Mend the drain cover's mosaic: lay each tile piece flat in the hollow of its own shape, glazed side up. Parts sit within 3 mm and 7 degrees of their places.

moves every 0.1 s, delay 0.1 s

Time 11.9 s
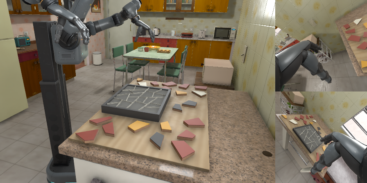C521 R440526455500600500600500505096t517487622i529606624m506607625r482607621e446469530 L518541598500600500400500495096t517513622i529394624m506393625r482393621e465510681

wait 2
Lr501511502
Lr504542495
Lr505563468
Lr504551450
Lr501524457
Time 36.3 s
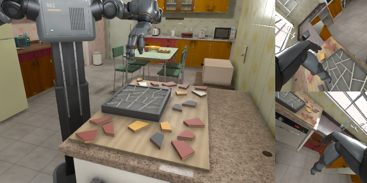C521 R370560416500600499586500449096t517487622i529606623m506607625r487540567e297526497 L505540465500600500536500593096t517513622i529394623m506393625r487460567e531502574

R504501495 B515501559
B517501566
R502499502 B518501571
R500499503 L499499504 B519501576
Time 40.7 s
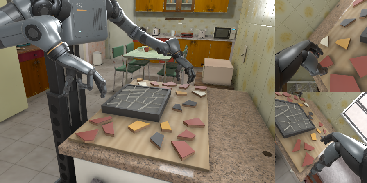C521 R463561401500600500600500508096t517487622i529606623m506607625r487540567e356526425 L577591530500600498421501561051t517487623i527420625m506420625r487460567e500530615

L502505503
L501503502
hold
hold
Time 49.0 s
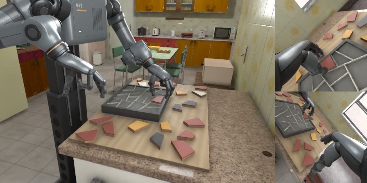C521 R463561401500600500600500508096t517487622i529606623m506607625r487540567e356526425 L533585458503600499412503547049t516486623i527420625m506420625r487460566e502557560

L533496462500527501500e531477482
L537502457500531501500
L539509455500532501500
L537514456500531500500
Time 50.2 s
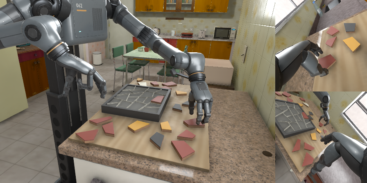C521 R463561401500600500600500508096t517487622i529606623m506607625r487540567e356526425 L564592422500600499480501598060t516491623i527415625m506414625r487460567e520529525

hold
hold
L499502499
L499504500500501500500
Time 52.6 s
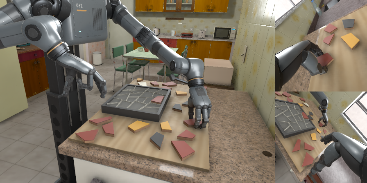C521 R463561401500600500600500508096t517488622i529606624m506606625r487540567e356526425 L564598422500600499481501598044t517484623i526425624m506421625r487460564e518530522

R517500500500504500500t500510501i499489500m500488500 L500483502500502500500m500507499r500500497
R525500500500506500500t500511500i499489500m500488500 L499477506500505500500
R533499501499508500500t500509500i499488500m500488500 L497475512500511500500r500499497
R538499501499509499500t500510500i500495500m500495500 L494476518500517500500
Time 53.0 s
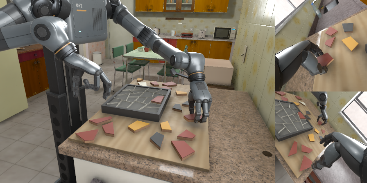C521 R470561401500600500600500503074t517501624i528591625m506592625r487540567e361526420 L564591423500600499485501599044t517484623i526426624m506421625r487460560e521530526

R541500500500509499500t500504500i500496500m500495500 L491480525501523500500
R542500500500510499500t500502500 L489485530501528500500r500499498
R542499500499510499500t500498500i500499500m500499500 L488492531501531500500
R541500500500510499500t500503500i500498500m500498500r500500499 L488498532501531501500
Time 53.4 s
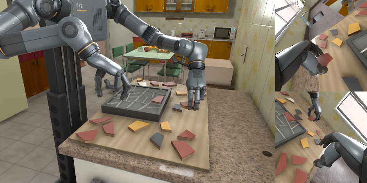C521 R488561401500600500599500489059t517509624i527584625m506584625r487540567e376529411 L560582433501600500517500599044t517484623i526426624m506421625r487459557e526529536

R541502500500510499500t500500499i500499500m500499500r500501500 L488500532501531501500
R541504500500510499500r500501500 L487500532501532500500
R541509501499510499500t500506500i500496500m500497500r500500499 L487499533501532500500
R541516501499509499500t500501500i500501500m500501500r500499500 L487500533501532501500
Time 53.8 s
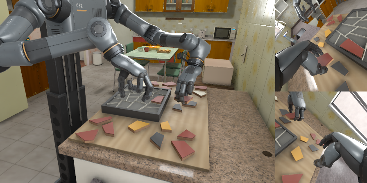C521 R506562401500600500597500474057t517509623i527583625m506583625r487541566e394534407 L555582447501600500560499580044t517484623i526426624m506421625r487458556e529528542

R541523501500509499500i500501500m500501500 L488500533501532501500
R541529500500510499500r500500501 L487500532501532500500e504494507
R541532500500510499500 L487500533501532500500
R541532500499509499500 L487500533501532500500
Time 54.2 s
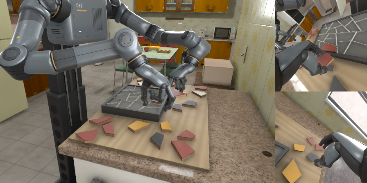C521 R524571401500600500592500461056t517511623i527583625m506583625r487540566e412540410 L550582461502600500590498544044t517484623i526426624m506421625r487458556e530526546

R541533500499509499500 L487500533501531500500
R540532501500509499500 L487500532501531500500t500487498r500499500
R535529501500509499500 L487500532501532500500e506492514
R528525500499507499500 L487500531500531500500e511482515
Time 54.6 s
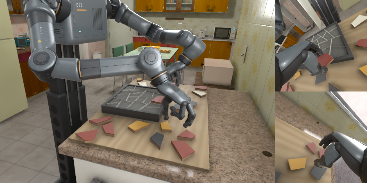C521 R543585401500600500586500448056t517510623i527583625m506583625r487540567e430543417 L544582475503600499600497498044t517484623i526426624m506421625r486458556e532526551

R519518500499505499500 L488503528500527501500e510481514
R510511500 L490506523501522501500e505489510
R504506500500501499500 L493507516501515500500e502495506
L496506509500509500500e501497503
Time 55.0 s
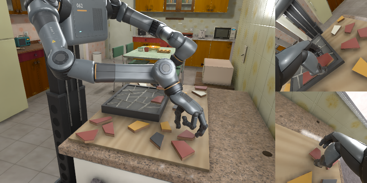C521 R552593402501600499581499442056t517510623i527583625m506583625r487540567e441543423 L540583488503600498591497459044t516484623i526426624m506421625r486457556e535520558

L497504504e501498500
hold
L500500500501500500500
hold
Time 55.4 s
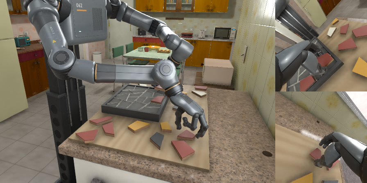C521 R552593402501600499581499442056t517510623i527583625m506583625r487540567e441543423 L539585490503600498587497451044t516484623i526426624m506421625r486457556e536519559

hold
hold
R500501500
R500503501501501500500
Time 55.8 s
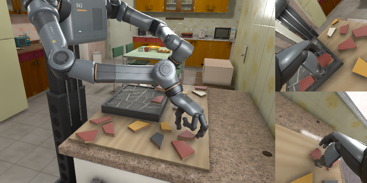C521 R552594401502600500581498442056t517510623i527583625m506583625r487540567e441543423 L539585490503600499587497451044t516484623i526426624m506421625r486457556e536519558

R500504501
R500505500
R500506500
R500505500
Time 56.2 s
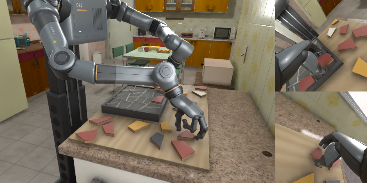C521 R552596402501600500581499441056t517510623i527583625m506583625r487540567e441543424 L539585490503600499587497451044t516484623i526426624m506421625r486457556e536519558

R499504500
R499503500
R500503500
R500502501
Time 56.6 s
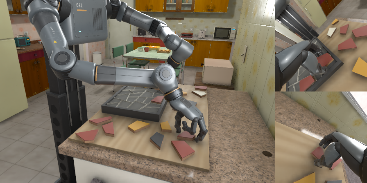C521 R552597402501600500581499441056t517510623i527583625m506583625r487540567e441544424 L539585490503600499587497451044t516484623i526426624m506421625r486457556e536519558

R500502501
R500502500
R500502500
R500503500
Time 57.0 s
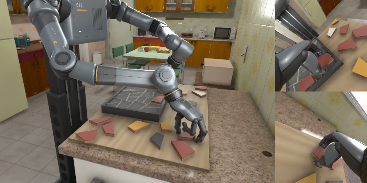C521 R552598402501600500581499441056t517510623i527583625m506583625r487540567e441544425 L539585490503600499587497451044t516484623i526426624m506421625r486457556e535519558

R500500500
Rt500501500
hold
hold
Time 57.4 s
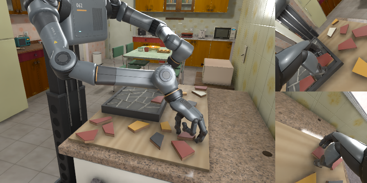C521 R552598402501600500581499441056t517510623i527583625m506583625r487540567e442544425 L539585490503600499587497451044t516484623i526426624m506421625r486457556e535519558

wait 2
R500499500499500499500 L501501499501500502500t502487498
R500499501 L503503498502500503500e501496491
L502504499e503493492
L501505500e502495496
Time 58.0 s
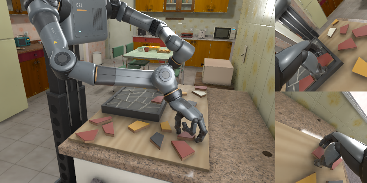C521 R552598402502600500581498441056t517511623i527583625m506583625r487540567e441544425 L539586490500600500587500451044t516484623i526426624m506421625r486457556e536518556

R500499500 L500506500e500500498
L500505500e500501498
L499503501
Rt500503500i500497500m500497500 L500502501t501490499i500505499m500505499
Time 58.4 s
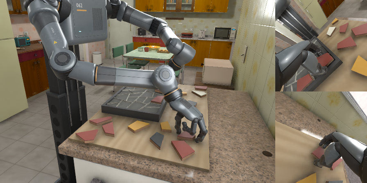C521 R553598402502600500581498441056t517511623i527583625m506583625r487540567e441544425 L540588489500600500587500451044t517484623i526426624m506421625r486457556e536517555

Rt500505500i500495500m500495500 L500501500t500497500i500502500m500502500
Rt500505500m500495500 Lt500501500i500499500m500499500
Rt500504500i500495500m500495500 Lt500501500i500499500m500499500
Rt500504500i500495500m500495500 Lt500502500i500498500m500498500
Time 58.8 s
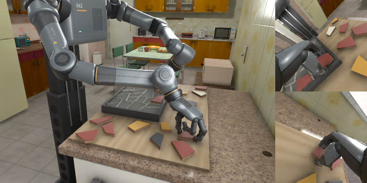C521 R553598402502600500581498441048t517515623i526579625m506579625r487540567e441544425 L540589489500600500587500451046t517485623i526425625m506421625r486457556e536518555

Rt500504500i500495500m500495500 Lt500502500i500497500m500497500
Rt500499500i500499500m500495500 Lt500505500i501493500m500495500r500501502
Rm500495500 Li501493500m500497500r500501505
Rt500505499i500497499m500499499r500500499 Lr500503506
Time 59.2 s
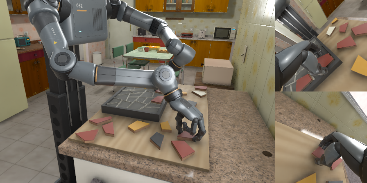C521 R553598402502600500581498441042t517516624i526575625m506573625r487540567e441544425 L540589489500600500587500451052t516488623i526421625m506417625r486457557e536518555

Rt500512499i500495499m500498499r500500497 Lr500502506
Rt501516498i499493499m500496498 Lr500501505
R500495501t501514498r500500497 L500496500r500500504
R499490501i499492499m500493498r500500497 L500491500501499500500
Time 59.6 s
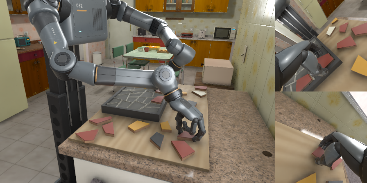C521 R553598402502600500581498441040t516518623i526574624m506573625r487540565e441544425 L540589489500600500587500451058t516491623i527416625m506416625r487460564e536518555

R498483501r500500497 L501486498501496500500
R496477503500499500500r500500497 L502484494500492500500t500502500i500498500m500498500
R489474509500498500500 L504487490500485500500t500504500i500496500m500496500
R481476516500496500500t502514498r500500497 L506492487500479500500
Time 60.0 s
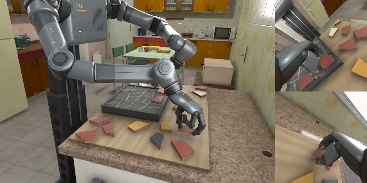C521 R552591403502600499581498441039t516518623i526574625m506573624r487540561e440544423 L540584488500600501590500457059t516491623i527416625m506416625r487460566e537516555

R472480524501494501500 L508496483500473500500
R464485531501493501500e466508494 L509499481500470500500i500499500
R459493535500493501500r500501499e461509496 L508500480500470500500
R456499537500492501500 L509500480500469500500
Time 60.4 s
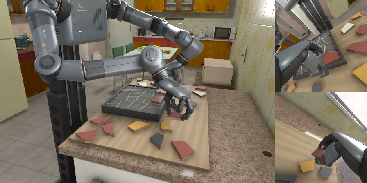C521 R540582412503600500585498448039t517518623i526574625m506573624r487540558e428547420 L543582481499600501600501494066t516494623i527413625m506412625r487460566e536516555

R455501538501491501500 L509500480499468500500e501499506
R457501537501492501500r500501499 L509500480499469499500e501499507
R456501538501492501500 L509500480500469499500
R456501538501491501500 L509500480499469500500
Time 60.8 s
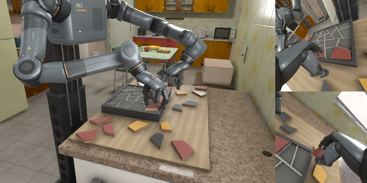C521 R522581428502600500591498458039t517518623i526574625m506573624r487542557e410550421 L547581472499600501592500540066t516495623i527412625m506412625r487460566e536516557

R456501537501491501500 L509501480499469499500
R456502537501492501500 L509503481499469499500
R457501537500492501500e463494505 L507508483499473499500
R458502536500492501500e465491504 L506514486499478500500
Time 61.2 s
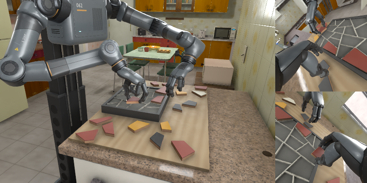C521 R503582444502600501595498470039t517518623i526574625m506573624r487542557e393551424 L551582463499600501563500578066t516495623i527412625m506412625r487460566e536518560

R462505532501492501500 L503518490500484500500
R469508526501494501500 L502519494500490499500
R479509517501496501500 L501516497
R488508511 L500511499
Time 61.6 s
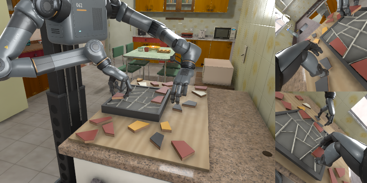C521 R486583457502600501598499480039t517518623i526574625m506573624r487542557e379547426 L553589458498600500541500591066t516495623i527412625m506412625r487460566e534521560

R495505505500499500500 L500506500
hold
hold
hold
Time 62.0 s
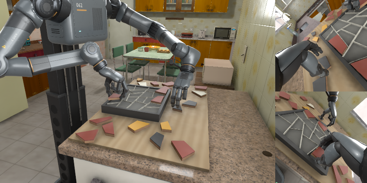C521 R483586460501600501598499482039t517518623i526574625m506573624r487542557e376546428 L554592458499600500541500591066t516495623i527412625m506412625r487460566e534523559

R500501501500502502500 L500502500500499500500
R500502501499505503500 L500504501e501499500
R500503501 L500507501e500500499
R500504501 L500508500e499502498
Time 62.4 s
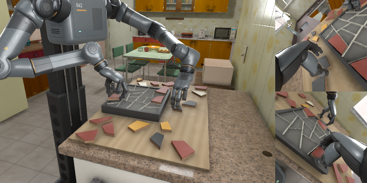C521 R483586461499600501598501478039t517518623i526574625m506573624r487542557e377548429 L554593458499600500540500592066t516495623i527412625m506412625r487460566e534523559

R500504500 L499509500
R499504500 L500508500
R499503500 L500505500
R500502500t502510499i500494499m500496499r500501500 L500503500t500496500i500503500m500503500
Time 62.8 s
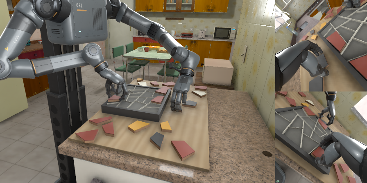C521 R483588461499600501598501478039t517518623i526574625m506573624r487542557e377549429 L554597458499600500540500592066t516495623i527412625m506412625r487460566e533524558

Rt500504500i500498500m500499500r500501500 Lt500494500i499505500m500505500
Rt500499500i500501500m500501500r500499500 Lt500494500i499505500m500505500
Rt500499500r500499500 Lt500495500i500505500m500505500
Rt500498500i500502500m500502500 Lt500495500i500505500m500505500
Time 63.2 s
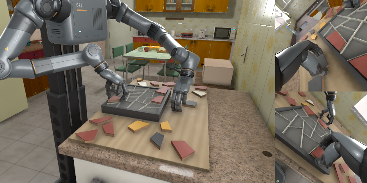C521 R483589461499600501598501478043t517516624i526575625m506574625r487542557e377549430 L554598458499600500540500592055t516489623i527418625m506417625r487460566e533524558

Rt500498500i500503500m500503500 Li500505500m500505500
Rt500495500i501506500m500507500r500500502 Lt500501500i500505500m500500499
Rt500497500r500499505 L500500500t500499500i500501500m500501499
Rr500499505 Lt501493500i500501500m500503499r500500499
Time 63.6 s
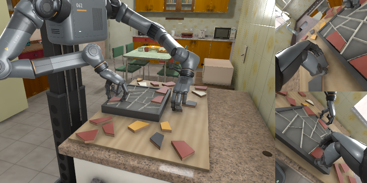C521 R483588461499600501598501478052t517512624i527580625m506580625r487541559e377549430 L554598458499600500540500592052t516489623i526422625m506419624r487460566e533524558

Rr500499506 Lt501487499i500503499m500506499r500500497
Rr500499505 L499499500t501485499i500505500m500507499
R500496500 L499495500i500506500r500500497
R500491499r500500502 L500491500i499507500m500508499r500500497
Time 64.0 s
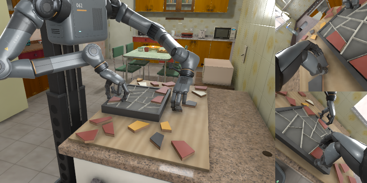C521 R483588461499600501598501478053t517512624i527581625m506581625r487540565e377549429 L553597458499600500540500592050t517486624i526421625m506419624r487460563e533524558

R501487495500499500500 L500483500500501500500r500500497
R502485490500498500500r500500501 L498477499500503500500r500500497
R504487481500496500500t500505500i500498500m500498500r500501500 L495475498500508500500
R505491474500494500500t500502500i500499500m500499500r500500501 L491476497500514500500r500499497
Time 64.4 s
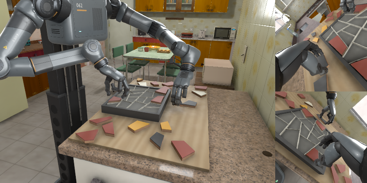C521 R484583458499600501598501480053t517512624i527581625m506581625r487540566e377547427 L553590458499600500543500590049t517487624i526422625m506420625r487460560e534522559

R505496468500492499500t500504500i500498500m500498500r500500499 L488479495500521500500
R504499465500492499500t500499500i500500499m500501500r500499500 L483486493501527500500
R502500464500492499500i500501500m500501500 L481493492501531500500r500499499
R501500465500491499500i500501500m500501500r500500501 L480497493501533500500
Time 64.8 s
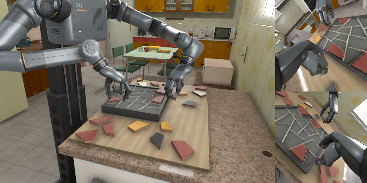C521 R486581441500600500600500494050t517514624i527580624m506580625r487540566e375535417 L546582455500600501575500566049t517487624i526422625m506420625r487459557e535519550

R500500467500491499500 L480499493501533500500
R498500468500492499500 L480500493501533500500e493493462
R496501469500492499500 L479500493501533500500
R494503470500492499500 L479500493501533500500
